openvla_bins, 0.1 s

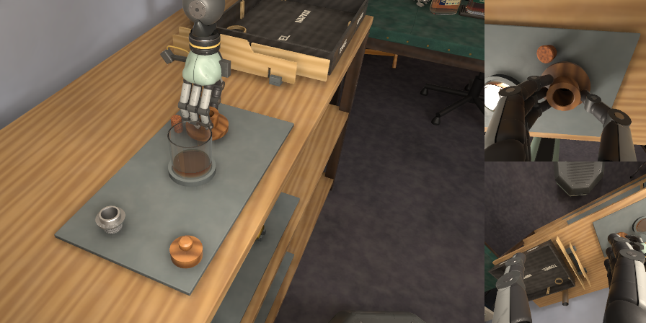R 252 -408 804, -2 75 66, -72 45 -54, 126, tips 0 -75 145, 23 74 147, 0 74 147, -23 74 147. L -76 -103 910, -3 78 63, 43 -56 71, 48, tips 0 31 144, 23 -27 146, 0 -34 147, -23 -28 146. Base. Camera 576, 3 -75 -66

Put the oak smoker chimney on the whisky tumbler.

128 128 128 128 128 128 255 128 128 128 128 128 128 128 128 128 128 128 128 128 128 128 128 128 128 66 128 128 128 128 128 128 128 128 128 128 128 128 128 128 128
